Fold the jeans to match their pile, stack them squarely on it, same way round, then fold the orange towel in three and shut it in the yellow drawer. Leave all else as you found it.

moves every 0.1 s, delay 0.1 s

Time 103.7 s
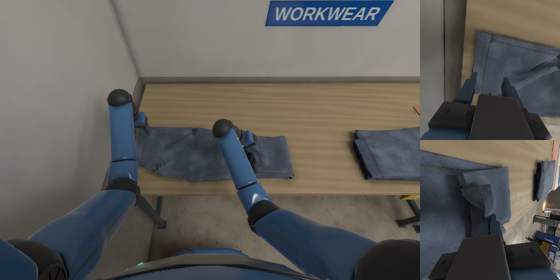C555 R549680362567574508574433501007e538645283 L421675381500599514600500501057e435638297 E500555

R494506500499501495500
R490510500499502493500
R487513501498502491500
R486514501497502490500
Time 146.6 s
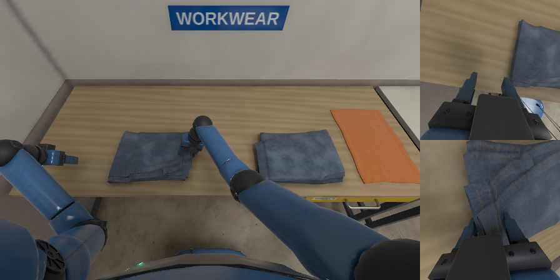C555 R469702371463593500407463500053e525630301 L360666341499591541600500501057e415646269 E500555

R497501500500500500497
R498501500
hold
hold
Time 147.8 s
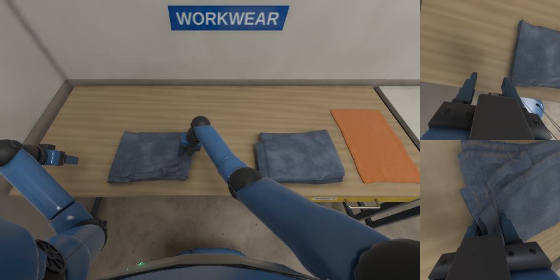C555 R466703371463593500407463500042e523628302 L360666341499591541600500501057e415646270 E500555

hold
R500502500500500500493
hold
R500502500500500500493
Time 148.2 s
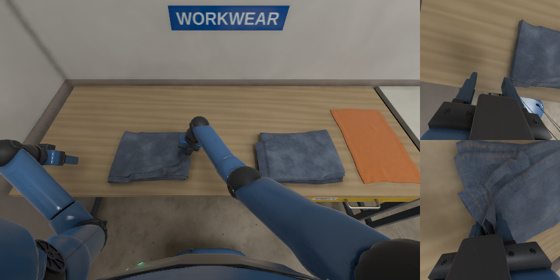C555 R465703371463593500407463500030e523628303 L360666341499591541600500501057e415646270 E500555

R500503500
R500504499500500500493
hold
R501504499500500499493
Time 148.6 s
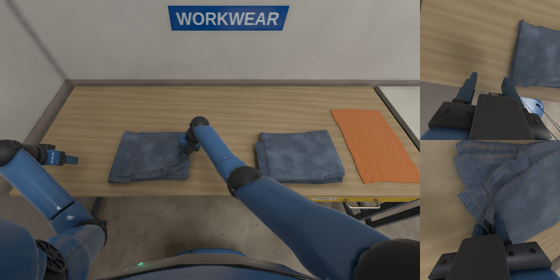C555 R465703371462593500407462500022e523628303 L360666341499591541600500501057e415646270 E500555

hold
R500505499499500499493
hold
hold
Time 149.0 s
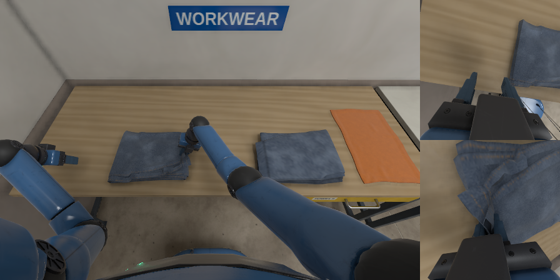C555 R465702372462593500407462499018e523628303 L360666341499591541600500501057e415646270 E500555

R501506499
R501506499500500500493
R500500500
R500500499
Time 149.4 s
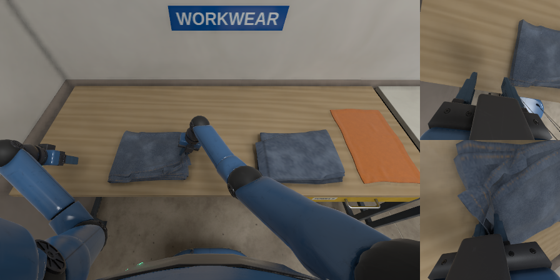C555 R465702372462592500408462499017e523628303 L360666341499591541600500501057e415646270 E500555

R500498498499500500500
R500492499499500501492
R499488499500501501500
R498485499500501501500
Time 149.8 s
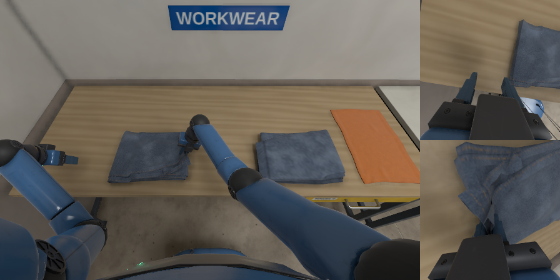C555 R465699371461592500408461500015e524629301 L360666341499591541600500501057e415646269 E500555

R498484499500500501500
R497484500
R497484500500500501500
R497484501
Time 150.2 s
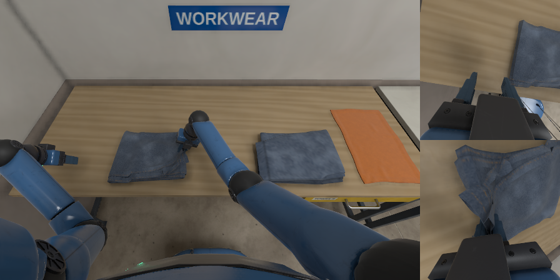C555 R464693371460592500408460500015e524630300 L360666341499591541600500501057e415646269 E500555

R497485500
R496484500
R496486500
R497489500
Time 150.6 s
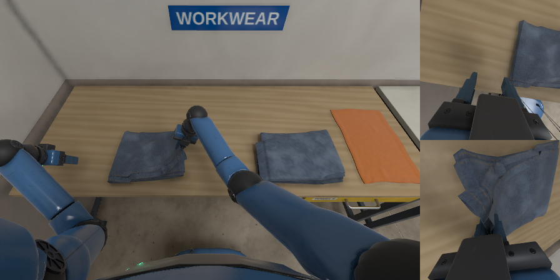C555 R462687371460592500408460500015e523630300 L360666341499591541600500501057e415646269 E500555

R498493500
hold
R501498500
hold
hold
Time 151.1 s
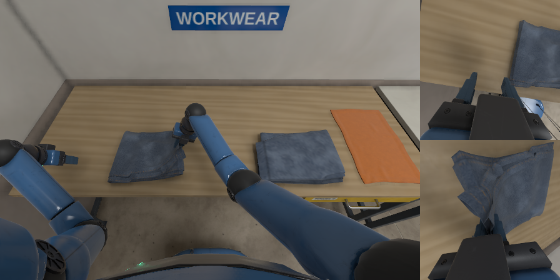C555 R461684371460592500408460500015e523629300 L360666341499591541600500501057e416646269 E500555

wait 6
R501496500 L500498499
R501492500e501494500 L500493499e500493500
R501485500e501486500 L500485500e500485500
R501478499e501480500 L500479500e500480500
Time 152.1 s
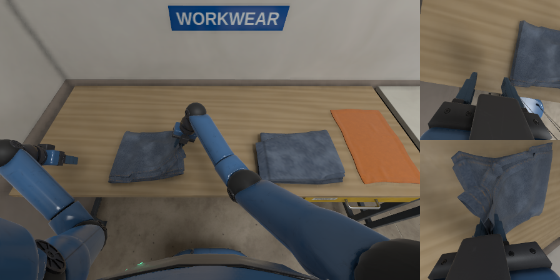C555 R461684371460592500408460500015e523629300 L360666340499591540600500501057e415646269 E500555

R501474499e501479500 L501475499e499478501
R501473499e500479500 L501473499e499478501
R501474500e500479500 L501475499e499479501
R501477500e500480500 L501479499e500480500
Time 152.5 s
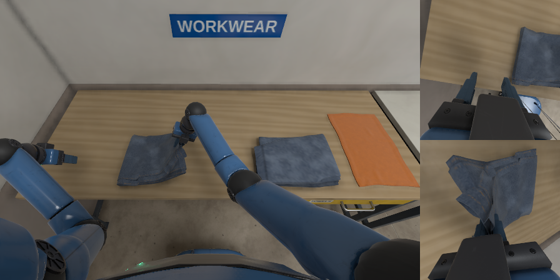C555 R461683371460592500408460500015e523630300 L360665341499591541600500501057e415646270 E500555

R500479500e500480500 L500480500e500480500
R500479499e500480500 L500480500e500480500
R501479499e500480500 L500480499e500480499
R501479499e501480500 L501481499e500480499
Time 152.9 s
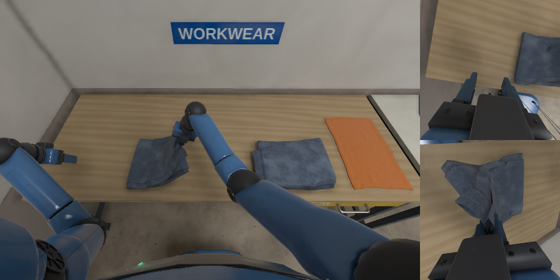C555 R461683371460592500408460500015e523629300 L360664341499591541600500501057e415646270 E500555

R501478499e500479500 L501480499e500480500
R501478499e500479500 L501479499e500479500
R500481500e500479500 L500482499e501480499
R500487500e500483501 L500488499e501484498
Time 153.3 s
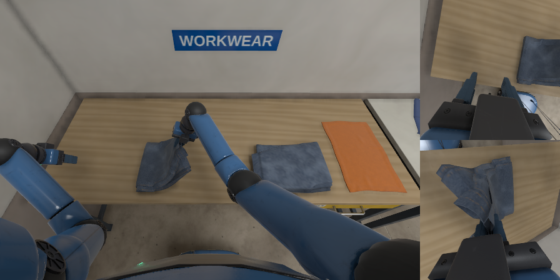C555 R461683371460592500408460500015e523628300 L360665341499591541600500501057e415645269 E500555

hold
hold
hold
hold
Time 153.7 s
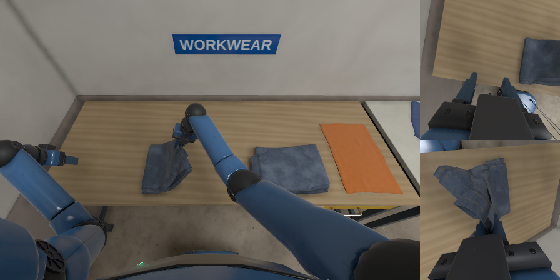C555 R461685371460592500408460500015e523629300 L360666340499591540600500501057e415646269 E500555

hold
R501496499
hold
hold
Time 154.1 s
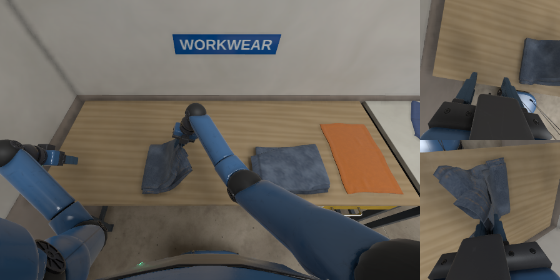C555 R461684371460592500408460500015e523630300 L360666340499591541600500501057e415646269 E500555

hold
hold
hold
hold
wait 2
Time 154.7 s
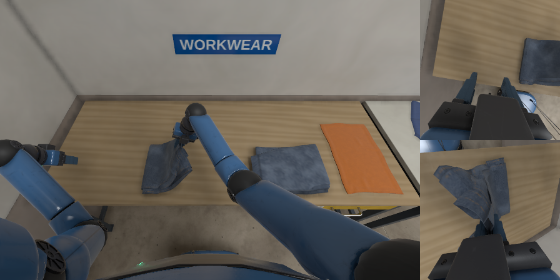C555 R461684371460592500408460500015e523630300 L360666340499591541600500501057e415646269 E500555

R498493501500500500500
R496488502500500499500
R494482503501500497500
R492479504501500496500
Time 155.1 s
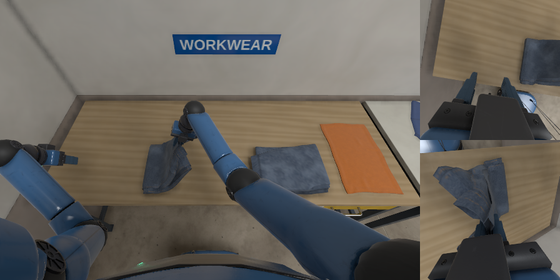C555 R460680372462593500407462500015e521628301 L360666340499591541600500501057e415646269 E500555

R492476505501500495500
R494476506501500495500
R495476506501500495500
R496476505501500496500
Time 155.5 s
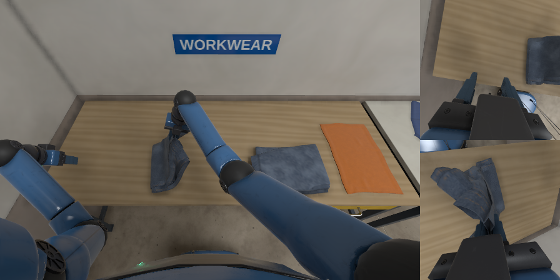C555 R457672374468595501405468500015e517623304 L360666340499591541600500501057e416646269 E500555

R498476506502500496500
R500476506502500495500
R501476506501500495500
R502476507501500496500
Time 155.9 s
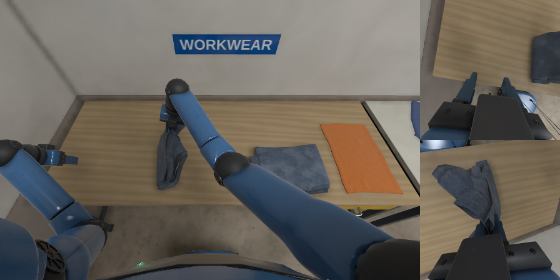C555 R456661377476597504403476499015e513615308 L360666340499591541600500501057e415646269 E500555

R503476507502500496500
R504476507502501496500
R504475507502501496500
R505476507502500496500
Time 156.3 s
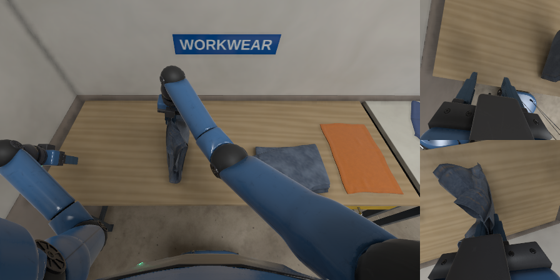C555 R457653380481598506402481500015e511611310 L360666340499591541600500501057e415646269 E500555

R506475507502500496500
R507476507501500496500
R506480506501500496500
R506486504501500497500
